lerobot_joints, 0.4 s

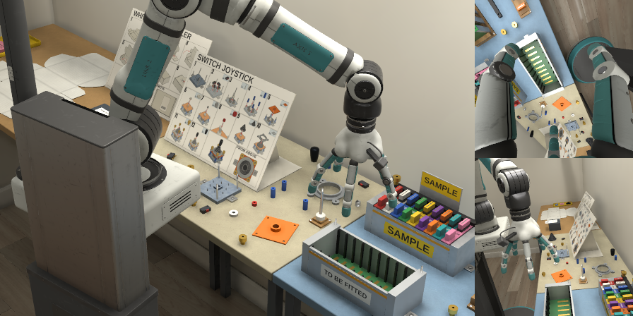R joints 62 13 107 0 59 -152, 286 -431 1122, 0 0 -100, 0 100 0, 158, tips 0 -90 147, 85 -28 147, 53 73 147, -53 73 147, -85 -28 147. Torso joints 746. Base. Camera -980 -1042 2034, 69 50 -52, 59 -81 0
{"j1.pos": 62.3, "j2.pos": 13.5, "j3.pos": 107.4, "j4.pos": 0.0, "j5.pos": 59.1, "j6.pos": -152.4, "grip.pos": 100, "thumb_x.pos": 0.0, "thumb_y.pos": -89.8, "thumb_z.pos": 146.7, "index_x.pos": 85.5, "index_y.pos": -27.9, "index_z.pos": 146.7, "middle_x.pos": 52.8, "middle_y.pos": 72.8, "middle_z.pos": 146.7, "ring_x.pos": -52.8, "ring_y.pos": 72.8, "ring_z.pos": 146.7, "little_x.pos": -85.5, "little_y.pos": -27.9, "little_z.pos": 146.7, "t1.pos": 746.0, "forward.pos": 0.0, "left.pos": 0.0, "turn_left.pos": 0.0}

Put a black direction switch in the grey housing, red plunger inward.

{"j1.pos": 62.4, "j2.pos": 13.6, "j3.pos": 107.3, "j4.pos": 0.0, "j5.pos": 59.1, "j6.pos": -152.4, "grip.pos": 85, "thumb_x.pos": 0.0, "thumb_y.pos": -68.8, "thumb_z.pos": 152.7, "index_x.pos": 64.5, "index_y.pos": -20.9, "index_z.pos": 152.7, "middle_x.pos": 39.8, "middle_y.pos": 54.8, "middle_z.pos": 152.7, "ring_x.pos": -39.8, "ring_y.pos": 54.8, "ring_z.pos": 152.7, "little_x.pos": -64.5, "little_y.pos": -20.9, "little_z.pos": 152.7, "t1.pos": 746.0, "forward.pos": 0.0, "left.pos": -0.2, "turn_left.pos": 0.0}
